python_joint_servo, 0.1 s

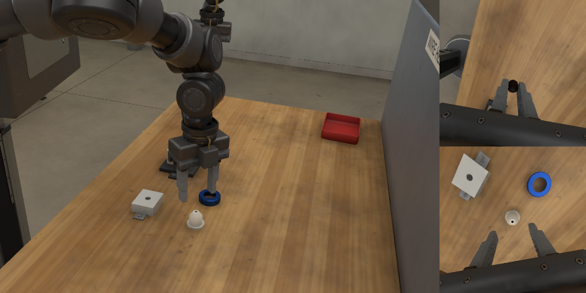R joints 113 25 -128 106 -58 12 -141, 518 -224 87, 0 0 -100, 79 62 0, 56. L joints 128 34 -125 116 -66 22 76, 479 269 196, 0 0 -100, 100 0 0, 17. Torso joints 759. Base. Camera 603 -946 575, -6 88 -47, 99 10 6
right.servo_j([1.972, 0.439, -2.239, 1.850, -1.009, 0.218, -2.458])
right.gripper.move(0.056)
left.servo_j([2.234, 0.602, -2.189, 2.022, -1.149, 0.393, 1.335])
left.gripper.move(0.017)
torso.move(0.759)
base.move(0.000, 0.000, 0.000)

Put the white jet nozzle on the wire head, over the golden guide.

right.servo_j([1.912, 0.431, -2.252, 1.832, -0.985, 0.169, -2.466])
right.gripper.move(0.046)
left.servo_j([2.234, 0.601, -2.189, 2.021, -1.149, 0.393, 1.334])
left.gripper.move(0.011)
